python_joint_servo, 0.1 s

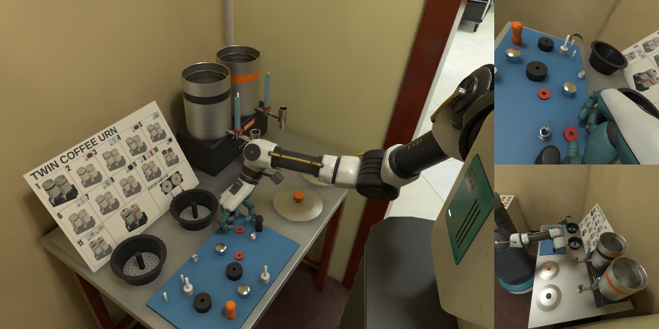R joints 13 27 75 62 -76 -52, 436 -319 28, -15 15 -98, 71 70 0, 21, tips 16 22 106, 17 72 108, 6 43 74, -10 40 66, -21 39 60. Torso joints 450. Base. Camera 249 350 833, 18 -75 -64, -97 -24 1
arm.servo_j([0.232, 0.470, 1.308, 1.090, -1.319, -0.911])
arm.gripper.move(0.021)
arm.move_thumb(0.016, 0.022, 0.106)
arm.move_index(0.017, 0.072, 0.108)
arm.move_middle(0.006, 0.043, 0.074)
arm.move_ring(-0.010, 0.040, 0.066)
arm.move_little(-0.021, 0.039, 0.060)
torso.move(0.450)
base.move(0.000, 0.000, 0.000)

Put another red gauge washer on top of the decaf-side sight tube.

arm.servo_j([0.254, 0.447, 1.223, 1.080, -1.290, -0.973])
arm.move_thumb(0.016, 0.021, 0.106)
